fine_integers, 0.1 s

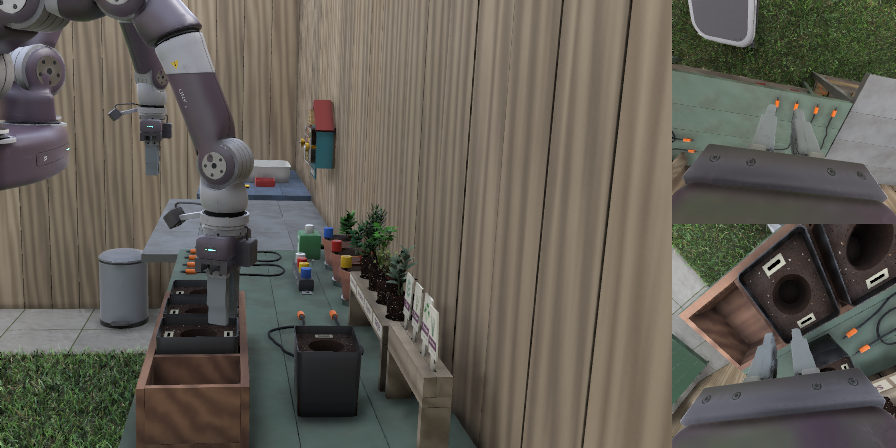R 450 -340 152, -1 4 -100, 38 92 3, 24. L 273 451 263, 0 0 -100, 0 100 0, 24. Base. Camera 454 -1405 495, 15 97 -19, 99 -14 4
45005,-34029,15185,-6106,-30681,-554,2378,27271,45129,26300,-30,-31405,-55,2377,0,0,0

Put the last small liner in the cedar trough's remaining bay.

46492,-33793,15009,-8637,-30109,-428,2378,27255,45115,26309,-27,-31405,-37,2377,-2,10,2
